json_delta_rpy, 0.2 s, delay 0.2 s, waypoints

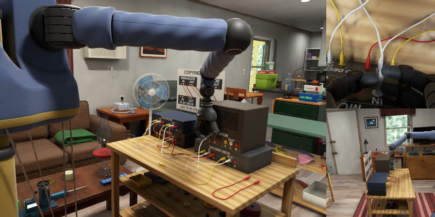R 775 -409 923, 7 -1 -100, 12 99 0, 2, tips 0 -15 159, 15 10 160, -15 11 161. Base. Camera -413 -1041 1319, 77 61 -18, 62 -78 3

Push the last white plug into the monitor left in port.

{"arm": {"position": {"x": -2.8, "y": 0.6, "z": -2.9}, "rotation": {"roll": -0.4, "pitch": -1.2, "yaw": -1.0}, "grip": 0.03, "thumb": {"thumb_x": 0.0, "thumb_y": -1.1, "thumb_z": -1.4}, "index": {"index_x": 0.0, "index_y": 4.0, "index_z": -0.5}, "middle": {"middle_x": 0.0, "middle_y": 2.9, "middle_z": -1.4}}, "base": {"forward": 0.1, "left": 0.0, "turn_left": 0.0}}
